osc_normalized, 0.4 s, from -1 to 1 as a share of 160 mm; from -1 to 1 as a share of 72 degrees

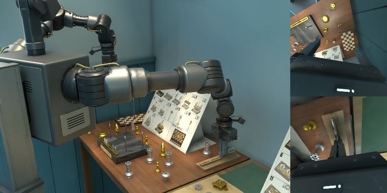R 589 -459 43, 0 0 -100, -38 -93 0, 2. L 591 199 311, 0 0 -100, 84 54 0, 110. Base. Camera -524 -929 674, 75 60 -30, 61 -79 -4

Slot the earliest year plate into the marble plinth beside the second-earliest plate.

[-0.001, 0.002, 0.087, 0.000, 0.000, 0.000, 1.00, 0.000, 0.000, 0.000, 0.000, 0.000, 0.000, -1.00, 0.000, 0.000, 0.000]
